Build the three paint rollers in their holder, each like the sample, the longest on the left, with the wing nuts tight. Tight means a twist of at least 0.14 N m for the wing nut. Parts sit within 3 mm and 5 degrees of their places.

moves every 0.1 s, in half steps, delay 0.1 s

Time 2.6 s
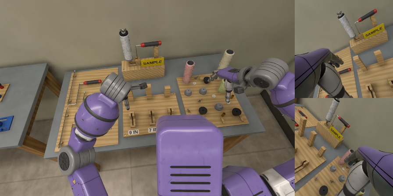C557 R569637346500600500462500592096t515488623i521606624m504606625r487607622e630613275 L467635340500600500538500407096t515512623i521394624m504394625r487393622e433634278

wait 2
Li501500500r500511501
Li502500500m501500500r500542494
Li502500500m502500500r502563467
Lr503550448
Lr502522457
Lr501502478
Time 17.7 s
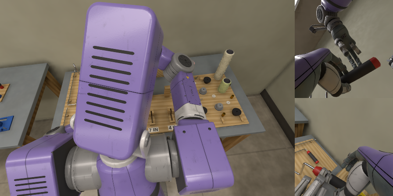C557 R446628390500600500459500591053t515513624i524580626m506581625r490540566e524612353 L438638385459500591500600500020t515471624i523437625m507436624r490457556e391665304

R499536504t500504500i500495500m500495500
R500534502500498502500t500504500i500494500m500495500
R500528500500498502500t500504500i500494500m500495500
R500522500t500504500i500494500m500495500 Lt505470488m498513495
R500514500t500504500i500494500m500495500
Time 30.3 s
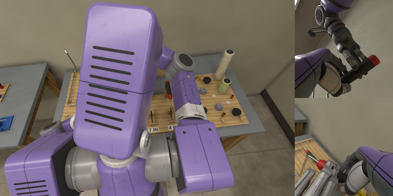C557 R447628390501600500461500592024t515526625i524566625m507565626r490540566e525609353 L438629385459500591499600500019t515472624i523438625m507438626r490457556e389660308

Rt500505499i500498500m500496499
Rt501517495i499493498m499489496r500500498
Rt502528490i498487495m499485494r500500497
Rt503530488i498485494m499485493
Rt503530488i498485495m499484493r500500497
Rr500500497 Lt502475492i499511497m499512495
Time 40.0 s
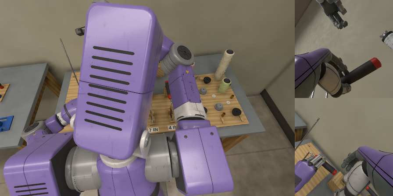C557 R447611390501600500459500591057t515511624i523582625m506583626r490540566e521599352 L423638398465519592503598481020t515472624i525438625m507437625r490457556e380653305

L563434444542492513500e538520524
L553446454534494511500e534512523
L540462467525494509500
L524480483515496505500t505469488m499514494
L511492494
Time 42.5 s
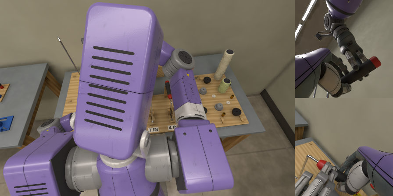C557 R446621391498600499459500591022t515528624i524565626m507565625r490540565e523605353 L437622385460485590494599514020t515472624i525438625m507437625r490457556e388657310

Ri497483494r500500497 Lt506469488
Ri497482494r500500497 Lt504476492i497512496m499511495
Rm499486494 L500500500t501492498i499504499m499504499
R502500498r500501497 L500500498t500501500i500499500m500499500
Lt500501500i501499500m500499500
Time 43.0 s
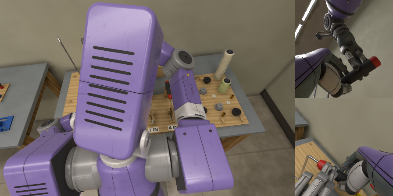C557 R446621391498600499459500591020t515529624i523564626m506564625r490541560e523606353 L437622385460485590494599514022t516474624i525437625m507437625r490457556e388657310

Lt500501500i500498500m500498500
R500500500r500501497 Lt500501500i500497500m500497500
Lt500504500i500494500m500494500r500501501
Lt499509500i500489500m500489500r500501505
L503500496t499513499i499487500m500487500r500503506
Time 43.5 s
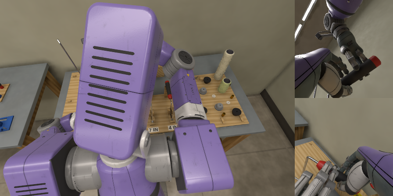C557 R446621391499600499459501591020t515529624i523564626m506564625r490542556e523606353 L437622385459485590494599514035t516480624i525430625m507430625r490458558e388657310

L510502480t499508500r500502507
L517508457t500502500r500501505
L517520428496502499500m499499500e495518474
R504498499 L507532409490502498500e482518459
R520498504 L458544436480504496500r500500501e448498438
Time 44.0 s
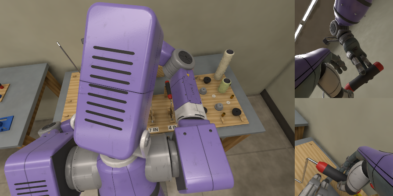C557 R446621391499600499459501591020t514529624i523564626m506564625r490542556e523606353 L440625374460487591495599512051t515486624i524421625m506420625r490460565e387660307

R540498513 L410554473471508494500e412466420
R571500521500496502500 L382558496467508493500e398436413
R596502522500490502500 L379558501465508493500e406418413
R592502511498474502500 L383556504463508492500e420404416
R573504501498460502500 L384556508461510492500
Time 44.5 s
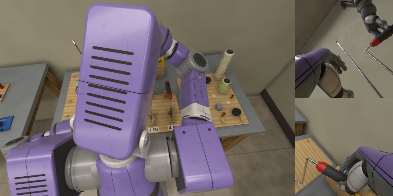C557 R466622395498600499450500587020t514529624i523564626m505564625r490542556e541610352 L412643368468519593501598480051t515486624i524421625m506421625r490460566e362643282

R541506490498452502500 L395550515455510491500
R518508483496448501500 L409542524449510489500
R501508478495448503500 L441526530447512489500
R493508476495448503500 L462514535445512489500
R489508475495448503500 L477506534445514489500
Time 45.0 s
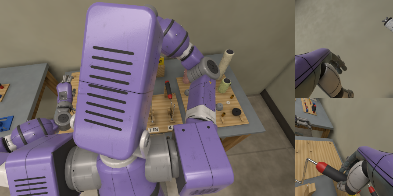C557 R470624390497600495417500555020t514529624i523563626m505564625r490542556e548615350 L392654374481561577505579438051t515486624i524420625m506421625r490460566e354621269

R485510474496448501500 L479502530445514489500
R485512474498452502500 L483500525449514489500
R485514474497454504500 L485498521453512488500
R485522474497454504500 L486496518453512488500
R483532474496454501500 L487496514451512488500
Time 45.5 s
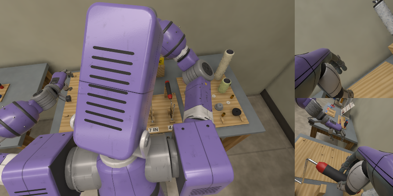C557 R467627384498600492401499517020t514529624i523563626m505564625r490542556e544618351 L387656379495589546503546411051t515486624i524420625m506421625r490460566e354617269

R483552474496458501500e482524500 L485494511451514488500
R485580474498468502500 L486496509451514490500
R488586479500478502500 L491496506457512491500
R494566489498490500500 L495498503469510493500
R497538495 L496496501480506496500
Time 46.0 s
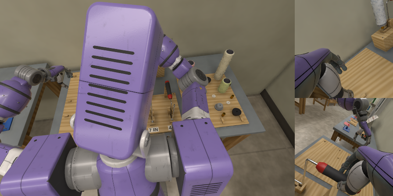C557 R463646377499599489401498486020t514529624i523563626m505564625r490542556e540629350 L384655381507600504494504400051t515486624i524420625m506421625r490460566e356618284

R498514498500500500500
R500502500
hold
hold
R500510500498500502500
R502522498497500504500
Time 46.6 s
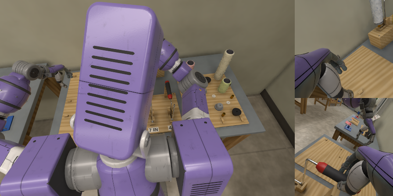C557 R463648377499599489401498486020t514529624i523563626m505564625r490542556e541631349 L384655380508600500493500400051t515486624i524420625m506421625r490460566e356618286

R502524498498502502500
R500522500
R500520500
R500522500
R500524500
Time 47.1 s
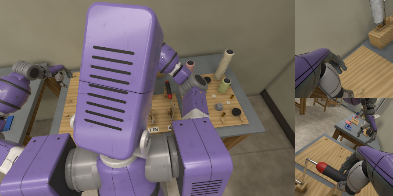C557 R463654377498599488401496487020t514529624i523563626m505563625r490542556e542635348 L384655380508600500493500400051t515486624i524420625m506421625r490460566e356618286

R500528500
R500530500
R500530500
R502528500
R502526500
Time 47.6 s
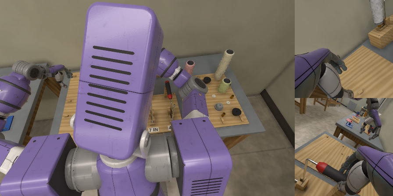C557 R463662377498599488401496487020t514529624i523563626m505563625r490542556e542639346 L384655380508600500493500400051t515486624i524420625m506421625r490460566e356618286

R500514500
R500504500
hold
hold
R500498500t502515496i499491497m500493498 L500498498505506497500
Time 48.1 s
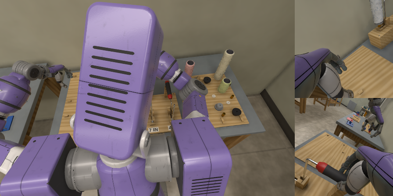C557 R463665377498599488401496487020t514529624i523563626m505563625r490542556e542640346 L384655380508600500493500400051t515486624i524420625m506421625r490460566e356618286

Rt500499500i500499500m500499500 L500496498512514492500
Ri500501500m500501500 L499496496519522488500
R500498500t500499500i500502500m500502500 L497496495524530485500
Rt500499500i500503500m500502500 L495494495528534481500
R500496500t500498500i500503500m500503500 L495492497531536480500
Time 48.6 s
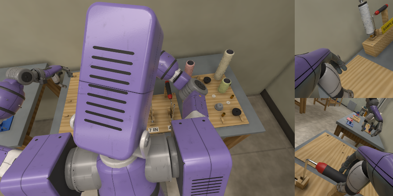C557 R463665377498599488401496487024t514526624i523565626m506565625r490542556e542640346 L384653380519597512475517405051t515486624i524420625m506421625r490460566e355618280

R500480500t500493500i500508500m500508500r500499504 L495492497532536482500
R502464500500502500500t501489500i500513500m500513500r500498506 L496494497532536482500e499508494
R510464502500518500500t501490500r500498506e522480503 L496494497530536482500
R522474505500536498500r500499506 L496492499528534481500
R537480510503546496500m501502500 L500494500523526486500
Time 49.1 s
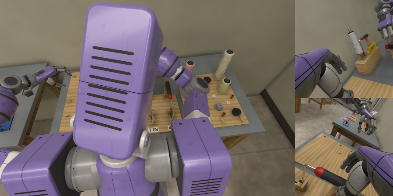C557 R465658377497599488400497496049t515515624i523579626m506579625r490540562e544637347 L384651380541586529453548426051t515486624i524420625m506421625r490460566e355620276

R551486511503550496500 L500498500516518491500
R563488513502552498500
R569492512500552498500r500500501
R575498512501552496500 L500500498500500500500
R579504512501552496500 L500500500
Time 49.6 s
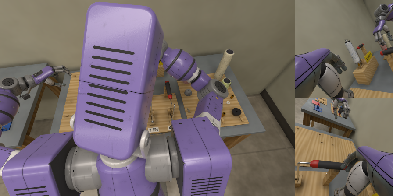C557 R482655381496600492412500547051t515514624i523580626m507579625r490540566e564636339 L384650380549581532448557437051t515486624i524420625m506421625r490460566e356624279

R582514509501550496500
R590522511501552496500
R592530509503552496500
R596536508503552496500
R596542510501550496500
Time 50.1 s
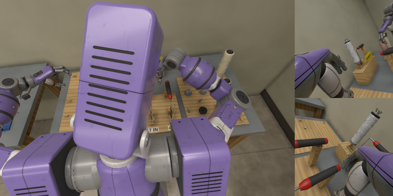C557 R506662384496600496444501583051t515514624i523580626m507579625r490540566e581636325 L384650380549581532448557437051t515486624i524420625m506421625r490460566e356624279

R598548512501550494500e548492449
R597550516501552494500e540490453
R594548520503552496500
R590544519503548496500
R582536517501544496500
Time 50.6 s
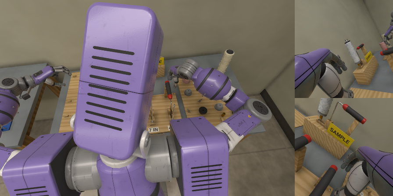C557 R530673388498600499484501599051t515514624i523580626m507579625r490540566e590635315 L384650380549581532448557437051t515486624i524420625m506421625r490460566e356624279

R564524515501536496500
R543512511501524496500
R522506505
hold
R500500500500500500500
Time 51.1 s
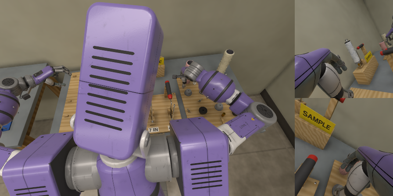C557 R542678390500600499507501600051t515514624i523580626m507579625r490540566e593635311 L384650380549581532448557437051t515486624i524420625m506421625r490460566e356624279

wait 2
B498498502
B496494505
R502500498 B493490508
B490485512
B488481515
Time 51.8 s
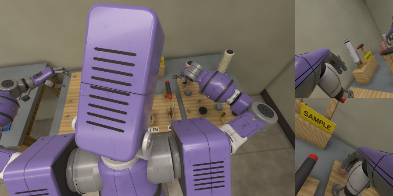C557 R543678390500600499505501600051t515514624i523580626m507579625r490540566e595635311 L385650377549581533449557436051t515486624i524420625m506421625r490460566e359624274

B486477518
B484475521
B482472524
B480469526
B478466528
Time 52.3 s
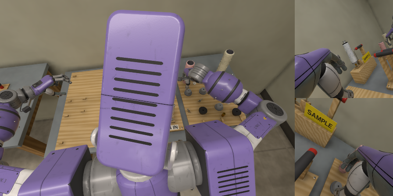C557 R546678387500600499497501600051t515514624i523580626m507579625r490540566e605635313 L389650362546581537454557432051t515486624i524420625m506421625r490460566e373624257

B477464529
B476462530
B476462531
B475461532
L500500500 B475460533
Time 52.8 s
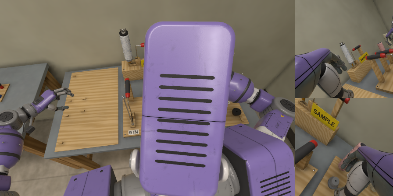C557 R552678384500600499487501599051t515514624i523580626m507579625r490540566e616635316 L398650343542581541461557428051t515486624i524420625m506421625r490460566e390624239

B475461532
B476462531
B477463530
B478464529
B479468527
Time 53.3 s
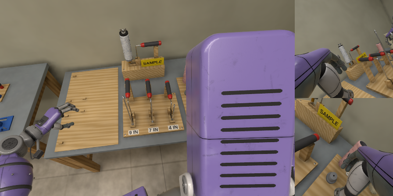C557 R559678381500600499474501597051t515514624i523580626m507579625r490540566e633635322 L412650320536581547471557423051t515486624i524420625m506421625r490460566e419624214

B480470525
B482473523
B484475520
B486478518
R500500500 B489483514
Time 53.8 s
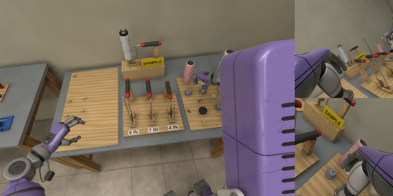C557 R563678379500600499466501594051t515514624i523580626m507579625r490540566e642635327 L422650306532581550478557421051t515486624i524420625m506421625r490460566e438624202

B492487511
B494492507
B497495504
hold
hold
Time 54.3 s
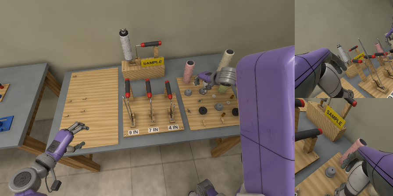C557 R565678379500600499463501593051t515514624i523580626m507579625r490540566e645635329 L426650302531581550480557420051t515486624i524420625m506421625r490460566e444624198

hold
hold
hold
hold
hold
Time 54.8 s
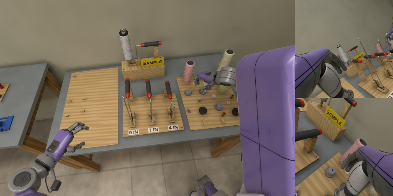C557 R565678379500600499463501593051t515514624i523580626m507579625r490540566e644635329 L426650302531581550480557420051t515486624i524420625m506421625r490460566e444624198

R500498500 L500498500
R500486500e497506495 L500486500e504512503
R500468502502500500500e492506490 L500466500502500500500e511520506
R498454502e488498487 L500454500e514520513
R500448502e486492487 L500450500e518520522
R500454500e485492485 L498456500e521520529
